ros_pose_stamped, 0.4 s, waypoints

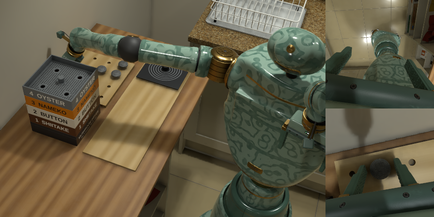R 223 -879 41, 13 -44 -89, -96 -29 0, 56. L 309 162 377, 0 0 -100, 0 -100 0, 110. Base. Camera 1183 330 1327, -57 -41 -71, -62 78 5
right_pose: {position: {x: 0.2230, y: -0.8793, z: 0.0407}, orientation: {x: 0.779, y: -0.580, z: 0.191, w: 0.143}}
right_gripper: {position: 0.0563}
left_pose: {position: {x: 0.3088, y: 0.1619, z: 0.3771}, orientation: {x: 1.000, y: 0.001, z: -0.001, w: 0.001}}
left_gripper: {position: 0.1100}
base: {forward: 0.0000, left: 0.0000, turn_left: 0.000}

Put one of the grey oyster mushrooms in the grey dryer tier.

right_pose: {position: {x: 0.2231, y: -0.8791, z: 0.0400}, orientation: {x: 0.779, y: -0.580, z: 0.191, w: 0.143}}
right_gripper: {position: 0.0373}
left_pose: {position: {x: 0.3086, y: 0.1619, z: 0.3771}, orientation: {x: 1.000, y: 0.001, z: -0.001, w: 0.001}}
base: {forward: 0.0000, left: -0.0001, turn_left: 0.001}
